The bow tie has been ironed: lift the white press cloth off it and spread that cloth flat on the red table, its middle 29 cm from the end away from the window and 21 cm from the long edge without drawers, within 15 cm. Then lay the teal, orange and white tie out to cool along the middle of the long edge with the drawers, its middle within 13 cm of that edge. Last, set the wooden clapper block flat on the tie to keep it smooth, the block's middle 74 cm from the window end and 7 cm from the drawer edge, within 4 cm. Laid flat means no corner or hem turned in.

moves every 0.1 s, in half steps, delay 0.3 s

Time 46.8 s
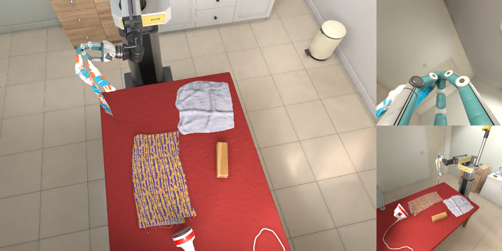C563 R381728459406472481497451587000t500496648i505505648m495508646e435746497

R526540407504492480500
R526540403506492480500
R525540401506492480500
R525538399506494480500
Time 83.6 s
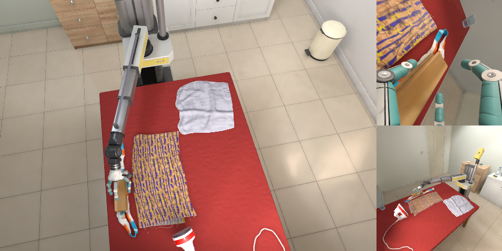C563 R404875333509558419417460462098t500443646i549528646m450529647e402840408

R500444500e499454503
R500448500e500454500
R500446500e500454500
R500446500e501454502
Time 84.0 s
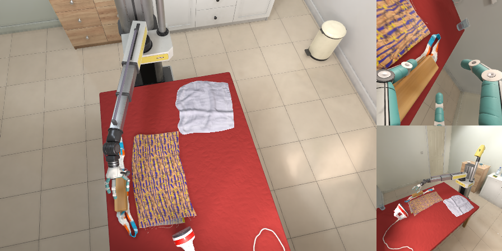C563 R404865333509558419417459462098t500443646i549528646m450529647e402829408

R500452500e499454498
R500464500e500458496
R500480500
hold
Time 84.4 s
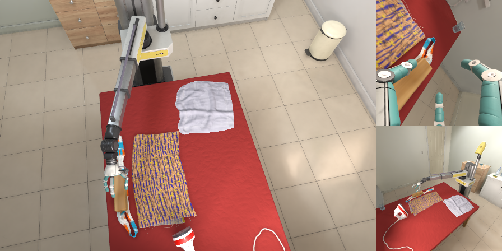C563 R404855333509558419417459462098t500443646i549528646m450529647e402819408

hold
hold
hold
hold
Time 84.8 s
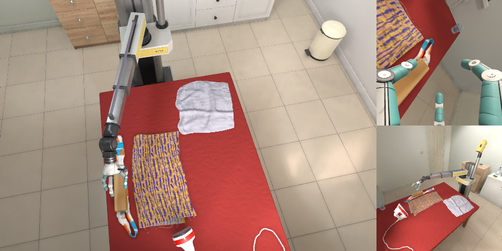C563 R404850333508559420417460462098t500443646i549528646m450529647e402814408

hold
hold
hold
hold
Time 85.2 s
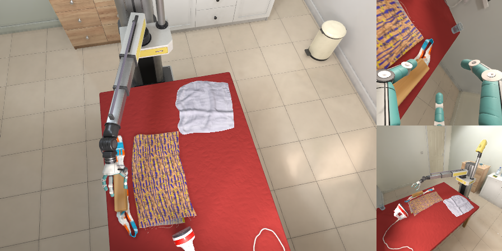C563 R404850333508559420417460462098t500443646i549528646m450529647e402814408

hold
hold
hold
hold
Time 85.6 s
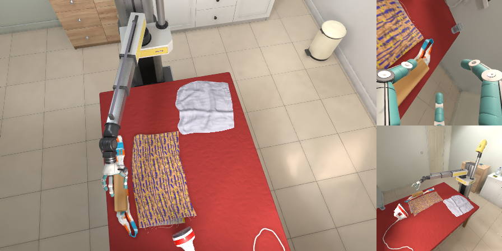C563 R404850333508559420417460462098t500443646i549528646m450529647e402814408

done
